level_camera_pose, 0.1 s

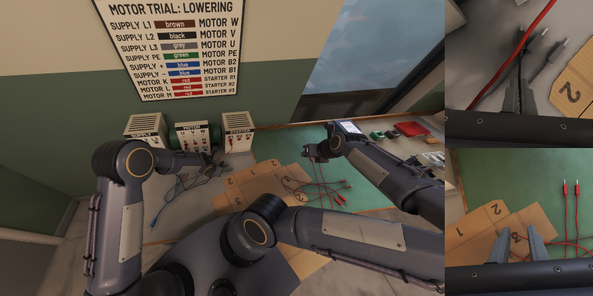R 376 534 386, 2 88 47, 100 0 -4, 24. L -36 713 405, 19 91 36, 88 0 -47, 2. Base. Head -31 52. Camera 749, 0 78 62, 100 0 0
R594633346502588547600500496024 L491678351519591536588500453002 B500500500 E500500

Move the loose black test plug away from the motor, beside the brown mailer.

L491678350520591535588500452000
